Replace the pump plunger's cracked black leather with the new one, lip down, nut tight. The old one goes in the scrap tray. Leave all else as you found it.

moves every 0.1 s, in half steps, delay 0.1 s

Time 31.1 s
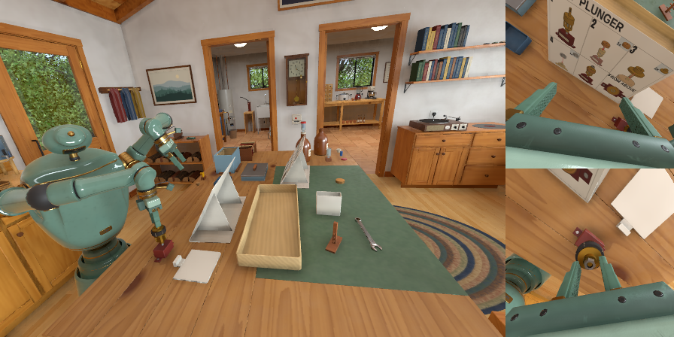C521 R394627429500600500549500413033e327573403 L411586490546588511522501402110e371540555

R498498499500614500500
R498498499500616500500e496492500
R500498500500616500500e497504497
R500498500500614500500e498500499
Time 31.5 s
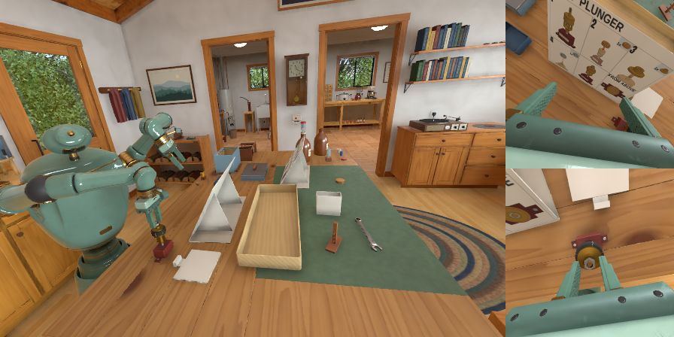C521 R394627429500600500463500407033e326570404 L411586490546588511522500402110e371540555

R499498502500612500500e497496501
R497498501500594500500e497500497
R498498499500572500500
R500500500500548500500e499506497
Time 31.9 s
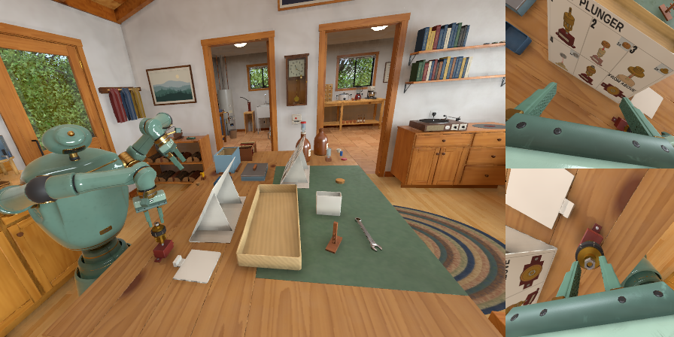C521 R394626429500600500409500460033e326569404 L411586490546588511522500402110e371540555

R499498502500528500467
R498500499500514500500
hold
R500498500
